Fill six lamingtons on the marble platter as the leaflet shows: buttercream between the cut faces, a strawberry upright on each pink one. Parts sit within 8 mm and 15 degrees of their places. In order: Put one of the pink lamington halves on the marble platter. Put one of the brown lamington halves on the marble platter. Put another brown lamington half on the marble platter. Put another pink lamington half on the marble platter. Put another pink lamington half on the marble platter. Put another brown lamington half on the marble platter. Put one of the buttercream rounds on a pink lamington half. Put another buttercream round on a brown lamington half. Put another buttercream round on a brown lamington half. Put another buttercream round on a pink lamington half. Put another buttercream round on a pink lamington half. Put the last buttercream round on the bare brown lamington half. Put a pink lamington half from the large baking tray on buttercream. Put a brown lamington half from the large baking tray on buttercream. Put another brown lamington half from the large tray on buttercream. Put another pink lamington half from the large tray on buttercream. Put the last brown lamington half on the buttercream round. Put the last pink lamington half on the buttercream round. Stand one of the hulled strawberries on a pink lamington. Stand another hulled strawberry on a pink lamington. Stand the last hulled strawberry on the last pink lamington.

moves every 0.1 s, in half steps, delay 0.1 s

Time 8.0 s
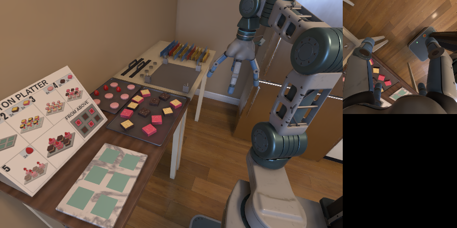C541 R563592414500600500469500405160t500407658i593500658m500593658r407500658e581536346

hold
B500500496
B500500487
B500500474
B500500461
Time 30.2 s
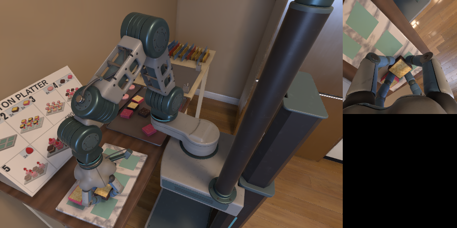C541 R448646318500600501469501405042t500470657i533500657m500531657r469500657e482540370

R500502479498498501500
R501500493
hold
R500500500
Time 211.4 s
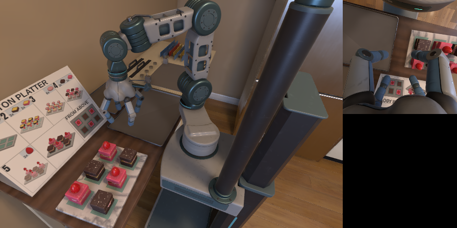C541 R457618382500600500419500442084t500448657i552500658m500552658r448500658e521536409

done
